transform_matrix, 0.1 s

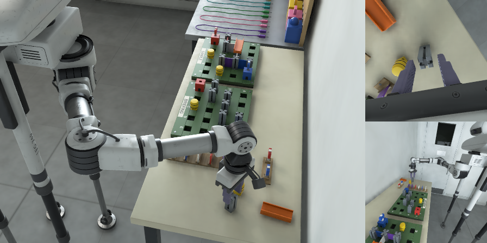R 750 -184 894, 0 -1 -100, -49 -87 0, 41. Base. Camera 760 -872 1807, -16 71 -69, 98 22 0
matrix: 0.870 -0.494 0.002 0.750 -0.494 -0.870 -0.006 -0.184 0.005 0.004 -1.000 0.894; gripper: 0.041
base: 0.000 0.000 0.000

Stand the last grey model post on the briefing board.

matrix: 0.863 -0.504 0.002 0.751 -0.504 -0.863 -0.005 -0.183 0.005 0.003 -1.000 0.877
